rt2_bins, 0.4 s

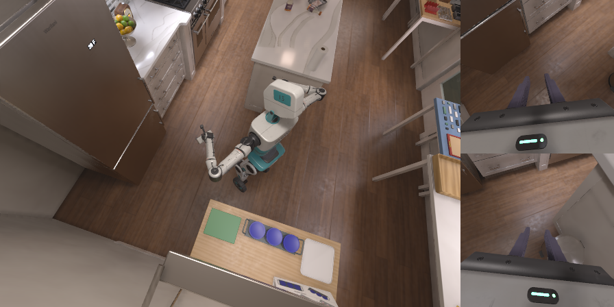R 411 -400 220, 52 0 -85, 0 -100 0, 40. L 413 397 219, 52 -1 -85, -1 -100 0, 40. Base. Camera -242 779 1704, 24 -30 -92, -65 -76 8

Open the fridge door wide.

0 128 128 128 128 128 128 176 128 128 128 128 128 128 176 226 121 99
